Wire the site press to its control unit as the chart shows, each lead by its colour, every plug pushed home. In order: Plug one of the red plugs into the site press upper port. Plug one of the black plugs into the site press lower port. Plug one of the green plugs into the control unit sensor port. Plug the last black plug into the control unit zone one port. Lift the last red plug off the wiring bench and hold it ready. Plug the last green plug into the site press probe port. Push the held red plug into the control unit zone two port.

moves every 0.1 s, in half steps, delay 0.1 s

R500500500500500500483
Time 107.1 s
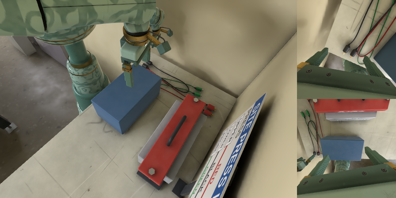C557 R497607343500600500461500408110e438533305 L514667436500600499461499408110e449607469

R503514511505498496500
R508536526513494489473
R513556540520488482500
R515568549525486478482
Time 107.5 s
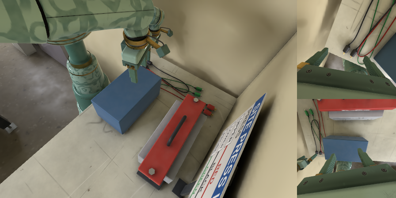C557 R498613347506599508465510407068e437539305 L514667436500600499461499408110e449607469

R517570550526486476500
R515562544523488477490
R512550538520492479500
R509540531515494483500
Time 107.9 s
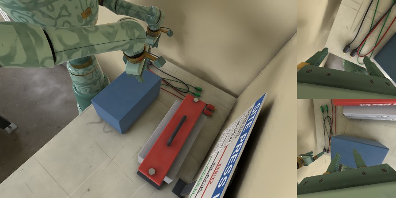C557 R501625356519595523475527407040e434549305 L514667436500600499461499408110e449607469

R507526520510496487500
hold
hold
hold
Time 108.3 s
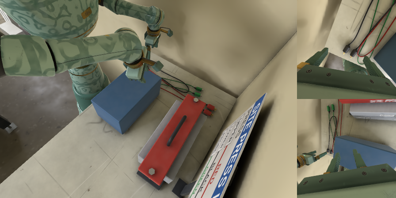C557 R503630359525592529480534408040e432555306 L514667436500600499461499408110e449607469

hold
L502494497498500499500
L517480480494500494500e512498500
L541456450487500487500e529496499
L565424415480500479500e549490497
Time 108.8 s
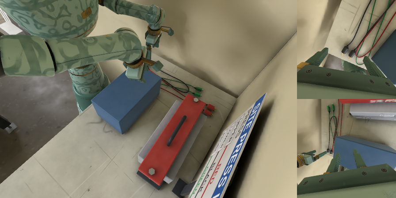C557 R503630359525592529480534408040e432555306 L516664433503600496461498408110e450607469

L574390384472502474500e566484495
L573356359464504471500e582476495
L557330343456508472500e595466496
L527314339454514475500e606454498
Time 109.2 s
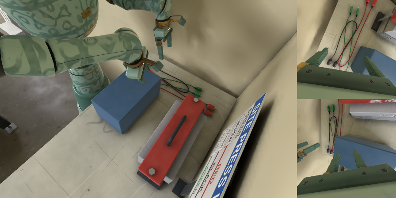C557 R503630359525592529480534408040e432555306 L532635403523593471457483411110e468602468

L488312344455520482500e611442501
L449326363461524491500e612430504
L418352392469526500500e607418508
L394388427481526508500e599410513
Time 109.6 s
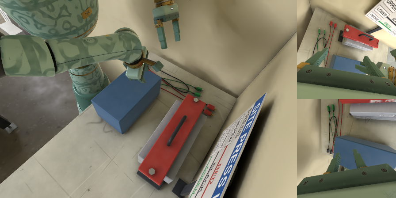C557 R503630359525592529480534408040e432555306 L526603377525581447444467424110e485592467

L386428464494524515500e591404519
L390464497505518519500e580400522
L405490527514510523500e566402526
L501502503499500502500
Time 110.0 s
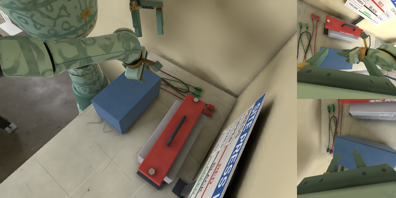C557 R502630358525592529480535408040e432555306 L507590370514580441438461432110e502575469

hold
hold
hold
L497500501
hold
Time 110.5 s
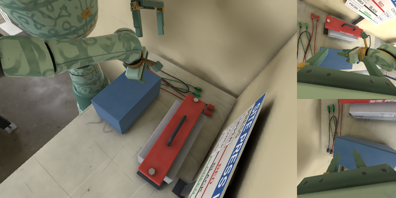C557 R502630359525592529480534408040e432555306 L507591370513580441438460433110e502575469

R501500503 B500500495
L499500502 B500499486
B501499475
B501498463
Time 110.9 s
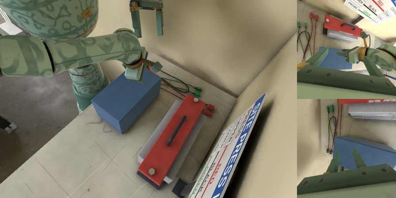C557 R502630358525593529478534409040e430555305 L506591369512580441437460434110e502576468

B501498453
B501498444
B501497435
L499498502 B501497428
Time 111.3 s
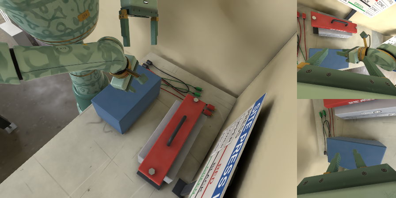C557 R492630345529592525466534412040e415555303 L498591356504580440429460443110e507576455

B502497423
B502497420
B502496418
B501496418
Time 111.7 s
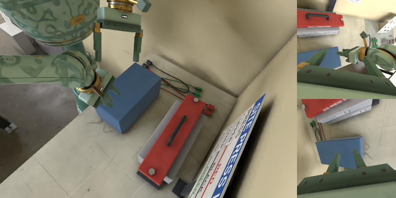C557 R472630328533592518448534422040e388555304 L480591337491580440418460459110e511575431

B501497419
B502497422
B502497427
B501497434
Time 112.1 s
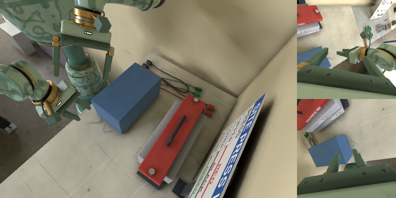C557 R448630315537592510431534436040e360555311 L457591322477580444411460480110e509575406

B501498441
B501498450
B501498460
B501499471
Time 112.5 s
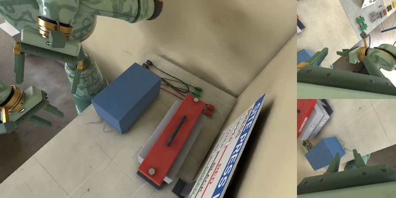C557 R428630309538592504421534449040e340555320 L439591314468580449408460496110e504575388

B501499483
hold
hold
hold
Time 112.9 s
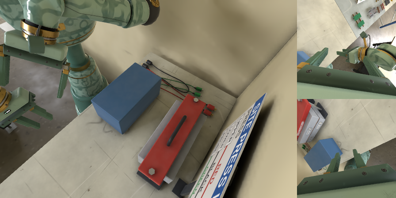C557 R421630307538592501418534454040e334555324 L432591312465580451408460501110e502575382

hold
R500504500 L500504500
R500516500e501514498 L500516500e509506496
R499532502e499528497 L499532502e514516492
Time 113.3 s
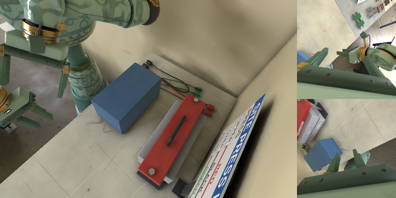C557 R421630307538592501418534453040e335555324 L432591312465580451408460501110e502576382

R499546502e499540497 L499546502e513528494
R500552500e503544499 L500552500e510536499
R500548500e503544499 L500548500e508536498
R499546502e501542498 L500546500e508536498
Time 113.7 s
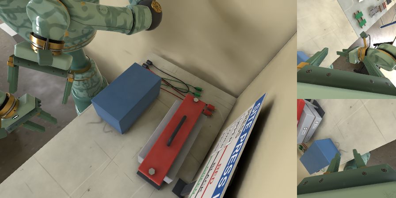C557 R421641308538592502418534453040e335565323 L432602312465580451408460501110e505583382

R500542500e501540498 L499542502e507534497
R500538500e499538497 L501538503e507534497
R502538501e499538497 L502538501e508534495
R499540502e500540496 L500540500e506536494
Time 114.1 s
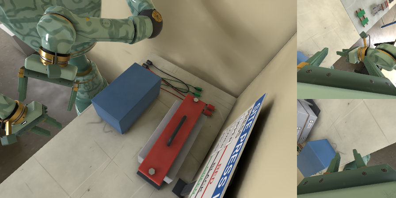C557 R421648307538592501418534453040e335572323 L432609312465580451408460501110e506588381

R499542502e499542497 L499542502e506536494
R500540500e499540497 L499540502e508534495
R500534500e499536495 L499534502e508528491
R500522500e497526493 L500520500e509518489
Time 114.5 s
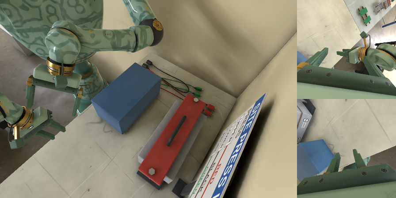C557 R421657308538592501418534453040e335580322 L432618312465580451408460501110e507596380

Le507504492
hold
R499498502
hold
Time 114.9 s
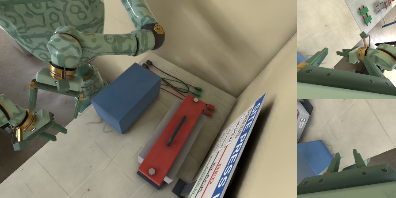C557 R421660307538592501418534453040e335583322 L432620312465580451408460501110e509597378

hold
hold
hold
R501498503e498504499 L499498502e501504498
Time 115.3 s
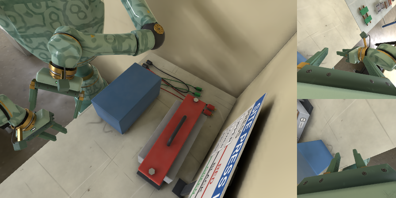C557 R421660307538592501418534453040e335583322 L432621312465580451408460500110e509597378

Re497506498 Le501506494
R500498500e496508495 Le502508492
Re496510495 Le503508490
Re494512494 Le504510489
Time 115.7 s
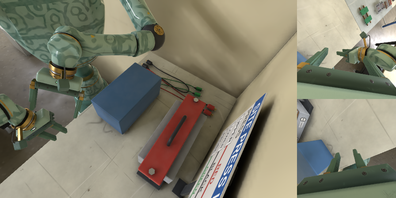C557 R421660308538592501418534453040e334584321 L432621312465580451408460500110e509598377

Re494514494 Le503512488
Re494516494 Le504514486
R500498500e492518493 Le505514484
Re492520493 L500498500e503514483
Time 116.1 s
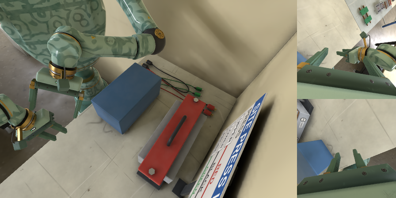C557 R421659308538592501418534453040e333587320 L432621312465580451408460501110e509601375

Re492520493 Le503514483
Re493520491 Le504512481
Re493522491 Le505512480
Re493522491 Le504514481
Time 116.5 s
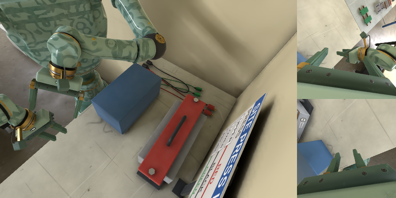C557 R421660308538592501418534453040e331591319 L432620312465580451408460501110e510604371

Re495522492 Le504512481
Re495522492 Le504512481
Re495524492 Le504512481
Re495524492 Le504510481
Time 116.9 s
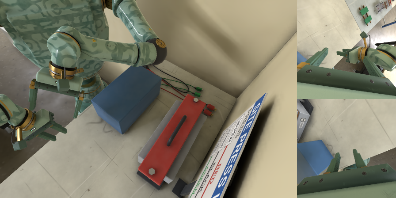C557 R421659308538592501419534453040e330596317 L432620312465580451408460501110e511606367

Re496522491 Le503510483
Re498522492 Le503510483
Re498522492 Le503510483
R500500500e498524492 Le503510483
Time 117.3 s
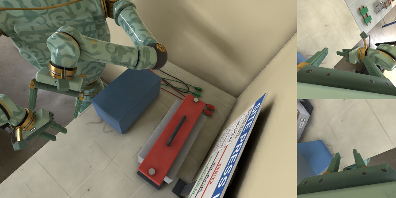C557 R421659308538592501418534453040e329601315 L432620312465580451408460501110e512609364

Re498524492 L500500500e503508483
R500500500e499524490 Le502508485
Re500520493 Le501508487
Re500516493 Le502506489
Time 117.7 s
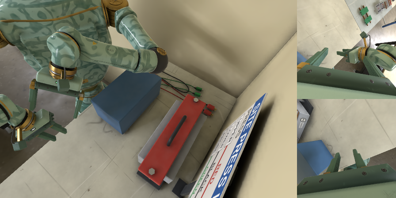C557 R421660307538592501418534453040e328606313 L432621312465580451408460500110e512610360

R500500500 L499500502
Re500510496 Le501506494
hold
R501504503
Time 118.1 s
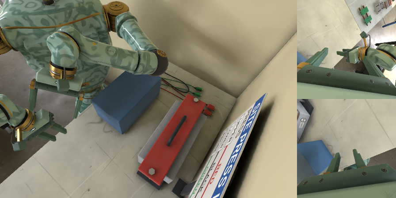C557 R421659307538592501419534453040e328608312 L432620312465580451408460501110e512611359

hold
L499502502
R499500502
hold
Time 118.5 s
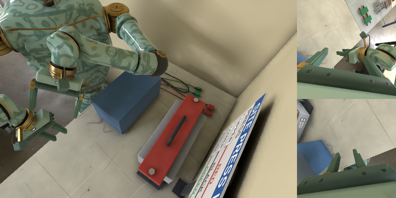C557 R421660308538592501419534453040e328609312 L432621312465580451408460501110e512611358

hold
L534506509504496500496
L570514519509492501491
L602520524513490501500
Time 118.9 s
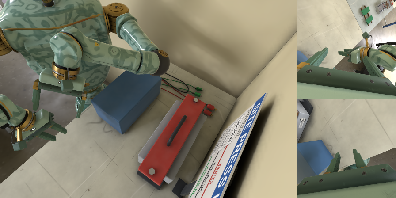C557 R421660307538592501419535453040e328609312 L439622313466581452408460497101e517612362

L616522528518488501494e578516565
L624524530518486501500e578518577
L626526531518486501494e570514582
L629524530519486500500e562508584
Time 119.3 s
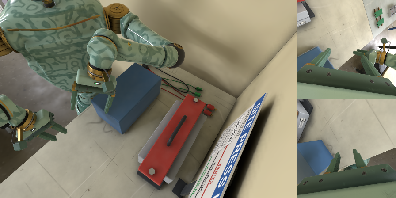C557 R421660307538592501419534453040e328609312 L460626318468585458410459486089e529615373

L628524532519486500495e553506583
L626524531519486500500e545502581
L627524529518484497494e539500579
L627526529518484497500e532498575
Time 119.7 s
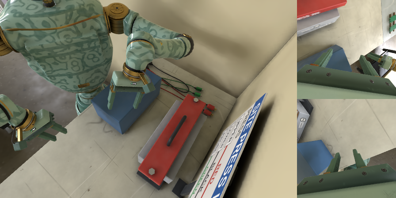C557 R421660308538592501419534453040e328609312 L487631325472590466412461472078e541616390

L628524532518484497494e524498568
L628524532518484497500
L626524531516486496495
L626524531516484496500
